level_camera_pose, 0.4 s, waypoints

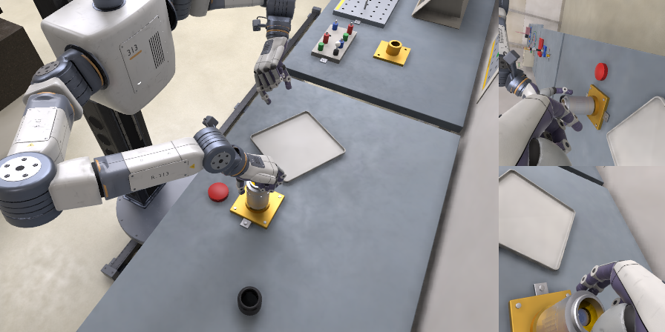R 22 748 494, -1 100 -1, 95 1 32, 68, tips 15 5 124, 24 88 126, 6 89 126, -10 40 66, -22 39 60. L 78 670 746, 41 82 -41, 71 0 71, 44, tips 15 -6 124, 15 -87 125, 6 -44 74, -10 -41 66, -21 -39 60. Base. Camera 842, 0 80 60, 100 0 0
R505687373499600499595501532068t500500500i500500500m500500500r500500500l500500500 L519668437541582459571500571044t500500500i500500500m500500500r500500500l500500500 B500500500

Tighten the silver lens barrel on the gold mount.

R506687373500600499551501586068i500501500 Li500499500
